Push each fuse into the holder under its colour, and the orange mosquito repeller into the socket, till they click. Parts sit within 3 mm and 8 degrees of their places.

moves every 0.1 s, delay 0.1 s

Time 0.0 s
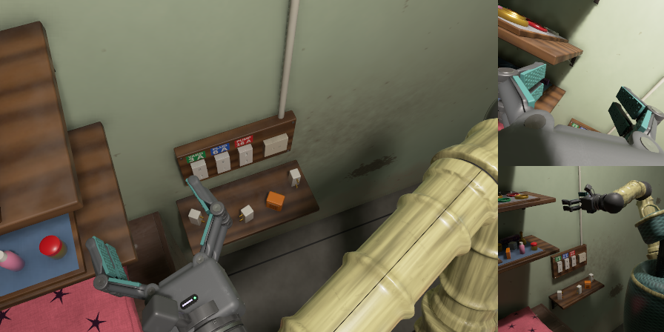C564 R471613290448507585584487552112e592615320

hold
B495500500
B483500500
B468500500
B456500500
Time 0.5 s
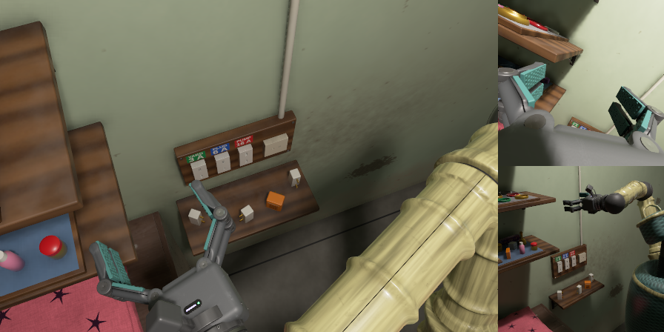C564 R473613287448507585584487552112e594615318

B448500500
R500500499 B446500501
B451500501
B461500500
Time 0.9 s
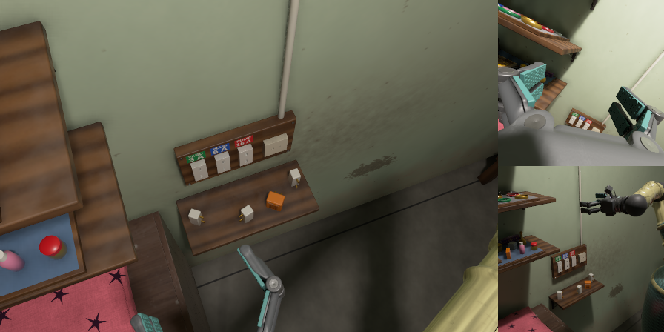C564 R487612268448507585584487553112e606615301

B474500500
hold
hold
hold
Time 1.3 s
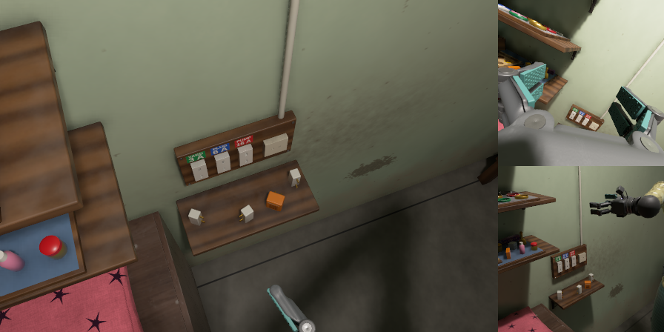C564 R493612260448506585584487553112e613615291

hold
hold
hold
hold
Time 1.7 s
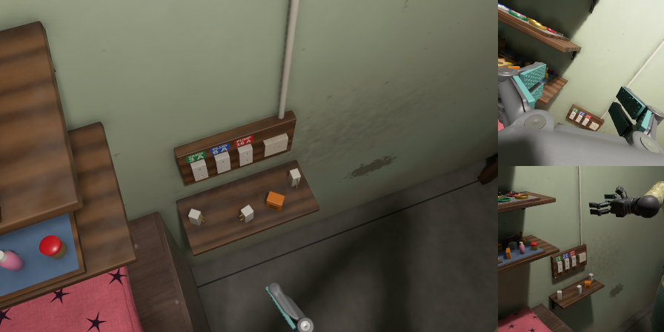C564 R493612261448507585584487553112e613615291

R501509505499498499460
R503518511498495499460
R504531521496492498460
R504540528494490497460
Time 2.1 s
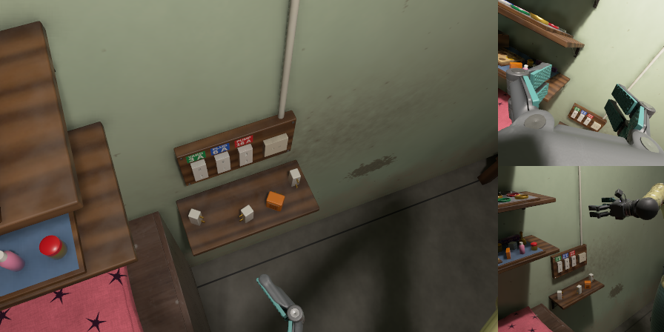C564 R493618264444509582581487557089e615617295

R504545529494489497474
R505545528494488496500
R505545527494488496500e524542542
R505545528494489496500e524544540
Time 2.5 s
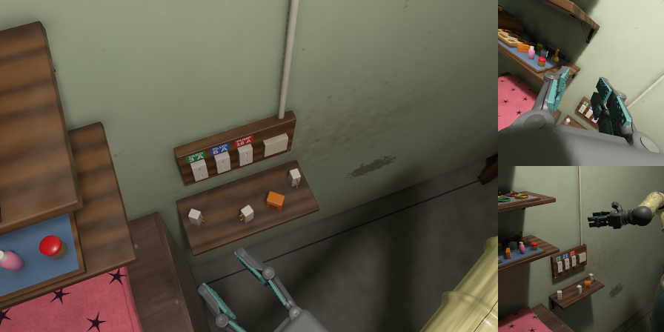C564 R495637276432519570570489571050e624631313

R505546529494489495500e526546536
R505545529495488495500
R505545528495488495500
R505545528495488495500
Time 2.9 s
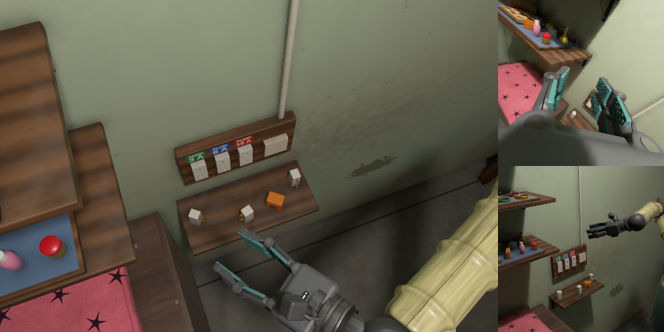C564 R497657289422528556556491582050e635651328

R505545528496488494500
R506545528496488494500
R506545528496488494500e531547514
R505545528496488494500e529546511
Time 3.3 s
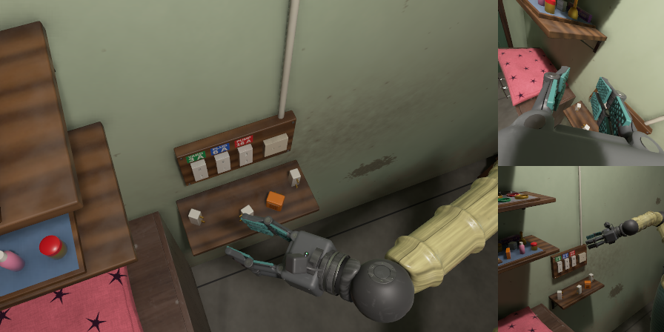C564 R500679302416540538538492592050e652676338

R505545528497488494500
R506545528497488494500
R506545527497488493500
R505545528497489493500
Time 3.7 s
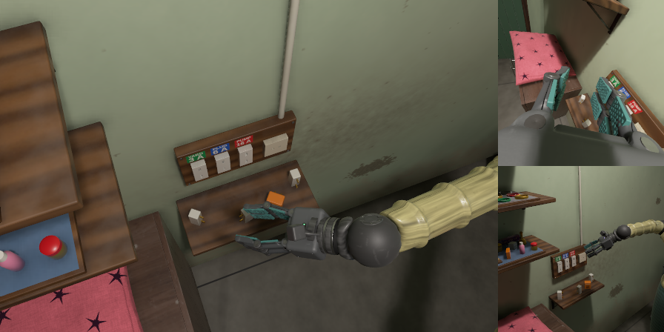C564 R502696313415547523522494597050e661689340

R505545528498489493500
R506545528498488493500e514529501
R506545527498488493500
R506546528499488493500
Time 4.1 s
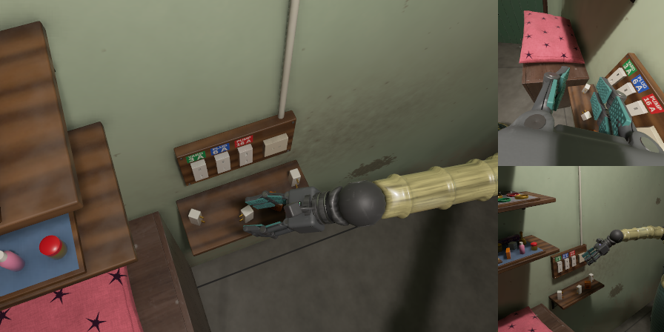C564 R504715325418557506505496600050e669701340

R506545528500488493500
R506544528500488493500
R506544528500488493500
R506545528500488493500
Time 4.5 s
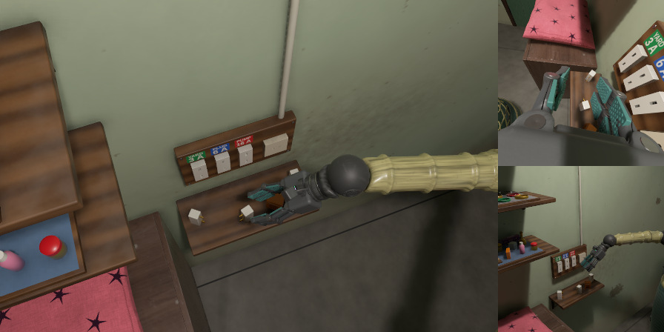C564 R507735338424564491486497599050e671709341

R506545528501488493500
R506544528501488493500e488518507
R505544527501488493500
R505543526502488493500
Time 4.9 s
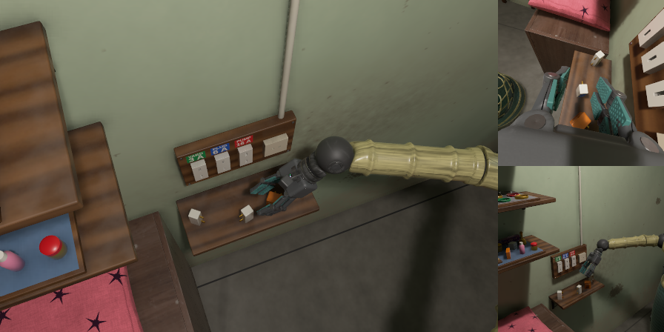C564 R510754350434572478468499595050e668717343

R504533520502491495500
R503521513501494497500
R502511507501497498500
R500505503
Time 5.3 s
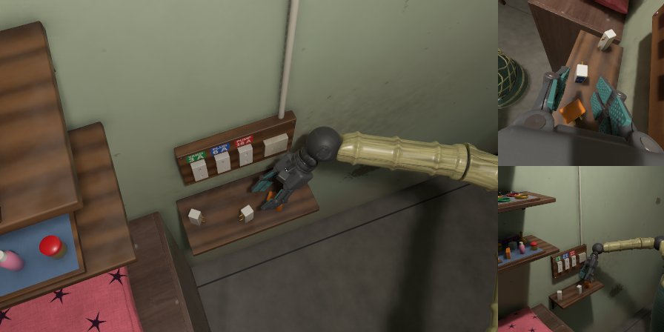C564 R511767358441576471456500590050e663721345

hold
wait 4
R500499499
hold
hold
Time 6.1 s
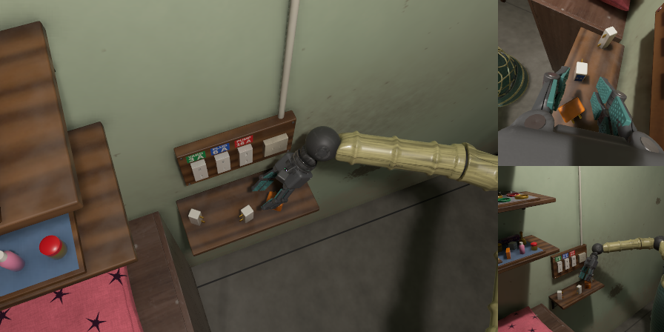C564 R511768359442576472456500590050e662721346

hold
R495507496500499499500
R490516493
R486526491501498500500
R484531491
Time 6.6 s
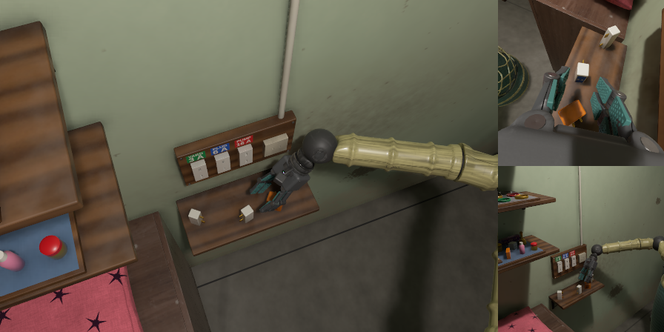C564 R510771357443577471456500590050e660722347

R487529492500499500500
R490522494
R493514496
R496508497
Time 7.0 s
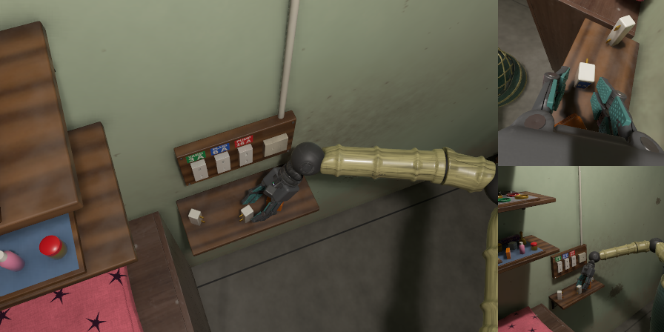C564 R504783354443577470454500589050e655726348

R498504499
hold
hold
R500499499
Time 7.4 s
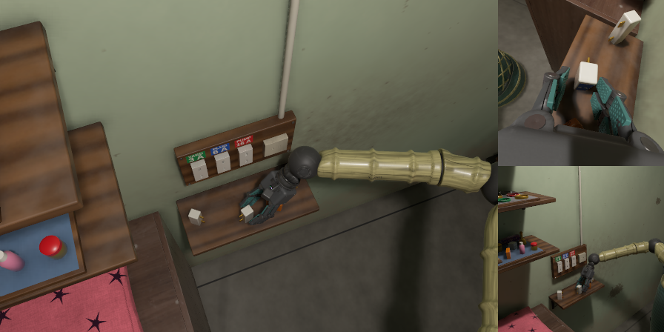C564 R503785354443577471454500589050e653726349

hold
hold
R500500500500500500460
R500500500500500500460
R499499499500500500460
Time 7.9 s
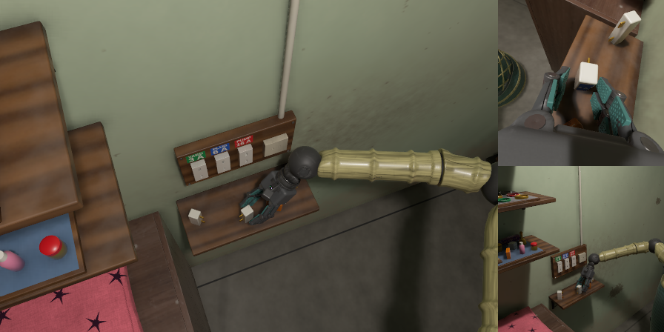C564 R503785354443577471454500589045e654726349

R499499499500500500474
hold
R500494500500502500500
R499488499500505500500
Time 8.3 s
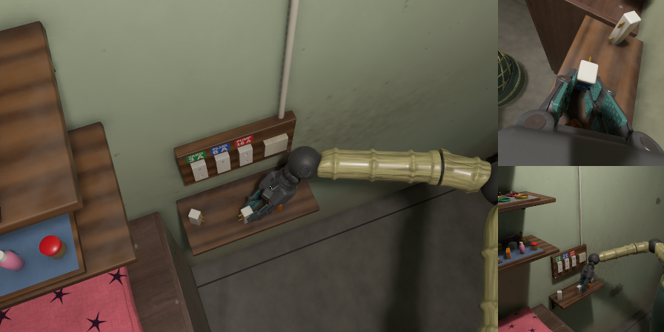C564 R503785353443577471454500589025e653726349

R497483498500510500500
R495481498500515500500
R494481498500518500500e504488498
R494482498500519500500
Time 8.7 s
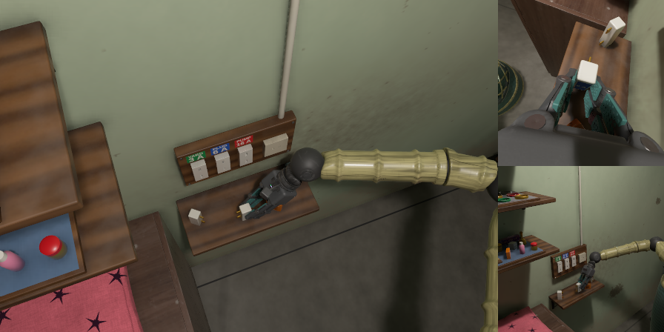C564 R502779353439577479467500594025e655722348

R494482498501519500500
R494481497501519500500
R494482497500519500500
R495482498500520500500
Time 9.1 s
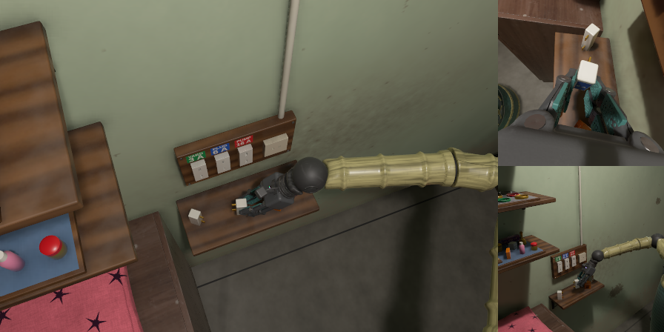C564 R499771353436577497495499600025e656716347

R495482498500520500500
R494481498500519500500e490490502
R494482497500519500500
R494482498500520500500
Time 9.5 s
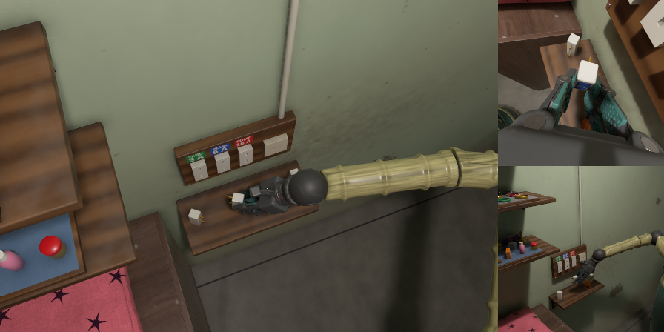C564 R497763352438577515523500597025e653710348

R495482498500520500500
R495482497500519500500
R495482497500519500500
R495482497500519500500
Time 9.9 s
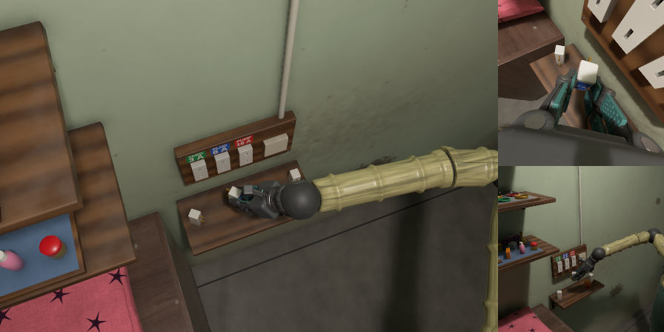C564 R495756351444577532550500586025e646704349

R495482498500519500500
R494482497500519499500
R494482497500520499500e469484501
R495482497500520500500e470486500
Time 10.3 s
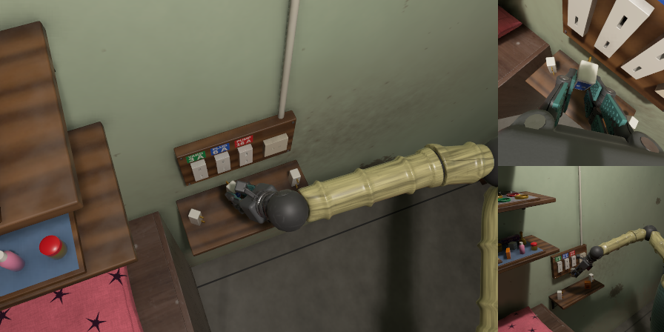C564 R493748350456577546573500569025e636697350

R495482497500519500500
R495482498500518500500
R495485500501516499500
R495489503501512499500
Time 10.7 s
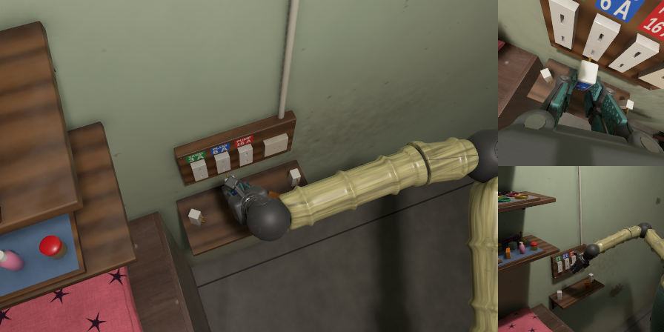C564 R491741349471577557589501545025e624690349

R496494507500507500500
R496498509
R497500509
R497499506
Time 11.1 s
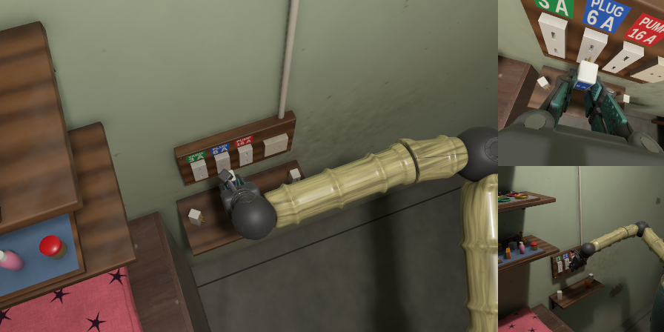C564 R489738352478577560594500534025e618688349

hold
R499499500
R500500500
hold
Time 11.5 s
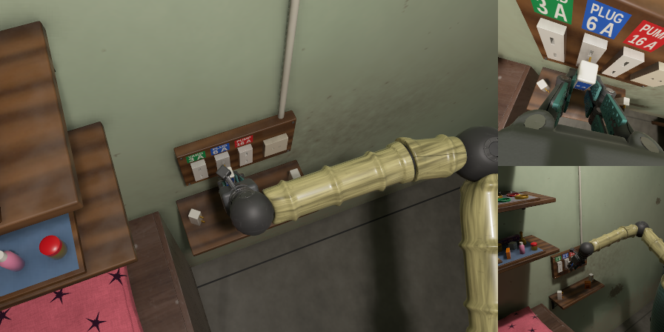C564 R488738354478577560594500535025e618688349

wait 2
R500500501
R499500502
R498501504501500499500
R498501505
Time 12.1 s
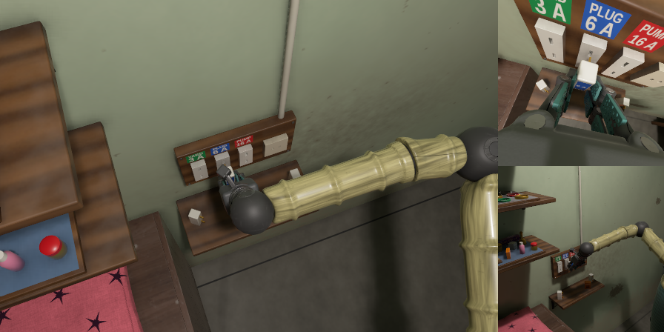C564 R488738354478577560594500535025e618688349

R497501507
R497500508
R498499507
R498499505
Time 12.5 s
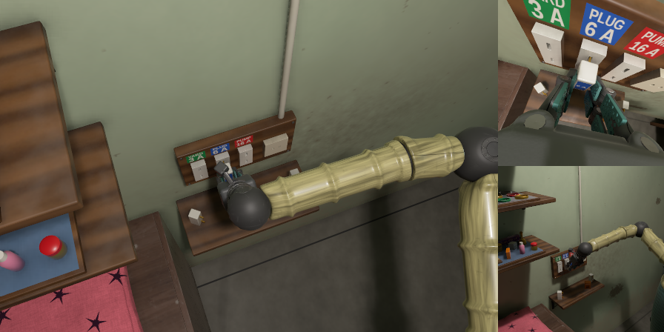C564 R487738357478577561594499535025e617688349

R499500504
hold
R499500503
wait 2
R498500508
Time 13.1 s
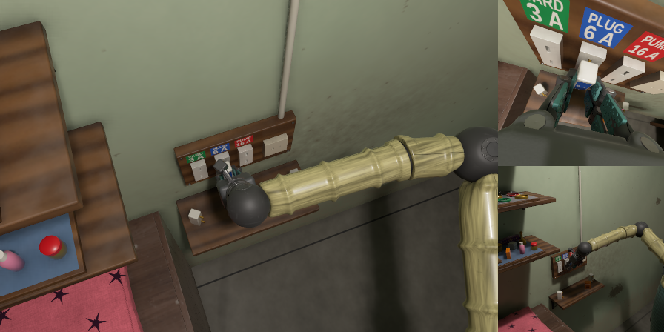C564 R487738358478577560594499535025e617688349

R496500512
R495500514
R495500514e499505502
R495500515
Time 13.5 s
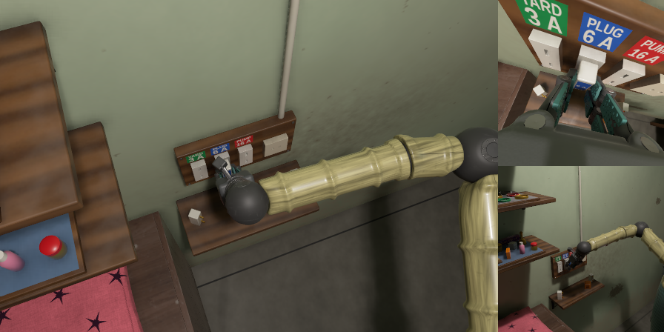C564 R486738359479577560594499535025e617688349

R496500514
R497500511
R498500507
R499501503
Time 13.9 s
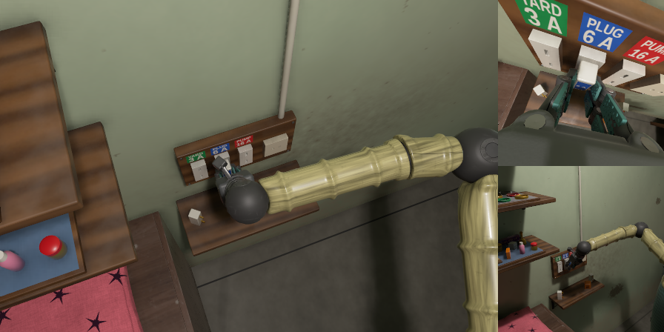C564 R486738359479577559594499535025e617689349

R500501500
R501501499
R501501498
hold
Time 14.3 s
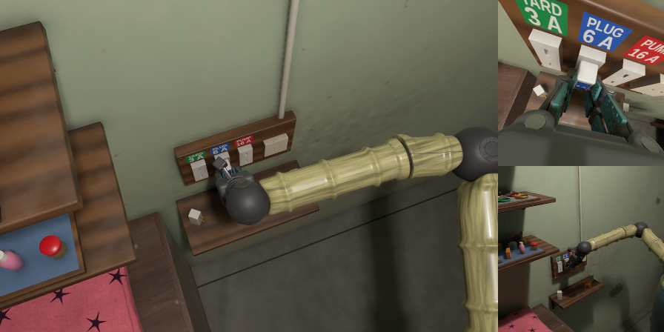C564 R486738359478577560594499535025e617689349

R501500498
hold
hold
R501500498500500500525
hold
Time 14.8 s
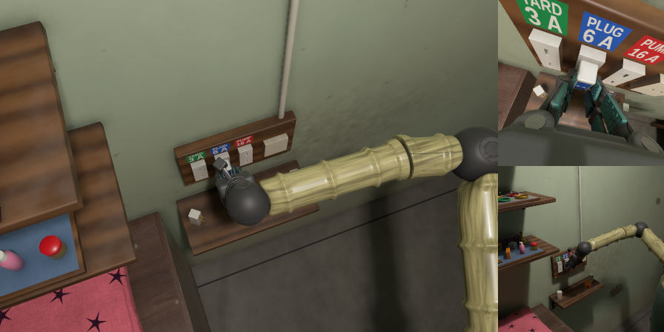C564 R486738359478577560594499535025e617689349

hold
hold
R501500496
R503499490
